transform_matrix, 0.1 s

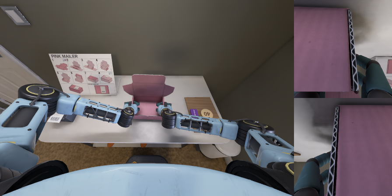R 468 -109 46, 73 -2 -68, 3 100 0, 6, tips 19 -14 129, 19 8 128, -19 7 128, -19 -14 129. L 474 97 48, 73 -2 -68, 2 100 0, 6, tips 18 13 129, 19 -9 128, -19 -10 129, -19 12 129. Base. Head 0 55. Camera 125 0 636, 57 0 -82, 0 -100 0
right matrix: -0.680 0.028 0.732 0.468 0.019 1.000 -0.021 -0.109 -0.733 -0.001 -0.681 0.046; gripper: 0.006; thumb: 0.019 -0.014 0.129; index: 0.019 0.008 0.128; middle: -0.019 0.007 0.128; ring: -0.019 -0.014 0.129
left matrix: -0.681 0.021 0.732 0.474 0.014 1.000 -0.016 0.097 -0.732 0.000 -0.682 0.048; gripper: 0.006; thumb: 0.018 0.013 0.129; index: 0.019 -0.009 0.128; middle: -0.019 -0.010 0.129; ring: -0.019 0.012 0.129
base: 0.000 0.000 0.000
head: 0.000 0.962

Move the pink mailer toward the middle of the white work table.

right matrix: -0.681 0.019 0.732 0.501 0.013 1.000 -0.015 -0.104 -0.732 -0.001 -0.681 0.045; gripper: 0.000; thumb: 0.019 -0.015 0.130; index: 0.019 0.005 0.127; middle: -0.019 0.001 0.125; ring: -0.019 -0.008 0.127
left matrix: -0.683 0.013 0.731 0.506 0.008 1.000 -0.010 0.102 -0.731 -0.001 -0.683 0.048; gripper: 0.000; thumb: 0.018 0.010 0.128; index: 0.019 -0.003 0.125; middle: -0.019 0.000 0.124; ring: -0.019 0.003 0.125
head: -0.003 0.961
